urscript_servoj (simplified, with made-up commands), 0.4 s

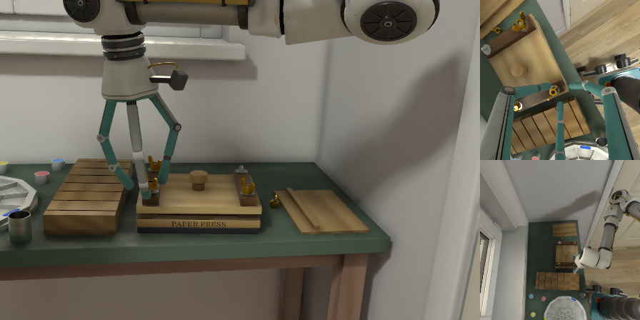R joints 37 59 -80 142 38 -94 -51, 339 -219 82, 11 -12 -99, -65 74 -16, 44, tips 0 -28 200, 25 14 200, -25 15 200. Torso joints 443. Base. Camera -451 -381 380, 95 2 -30, 4 -100 5
servoj([0.6437, 1.0291, -1.3878, 2.4708, 0.6623, -1.6479, -0.8898])
rq_move(191)
set_thumb([0.000, -0.028, 0.200])
set_index([0.025, 0.014, 0.200])
set_middle([-0.025, 0.015, 0.200])
set_torso([0.443])
set_base([0.000, 0.000, 0.0000])

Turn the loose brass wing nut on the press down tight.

servoj([0.6019, 1.0150, -1.4065, 2.5091, 0.5910, -1.6868, -0.8543])
rq_move(190)
set_index([0.024, 0.014, 0.200])
set_base([0.000, 0.000, 0.0004])
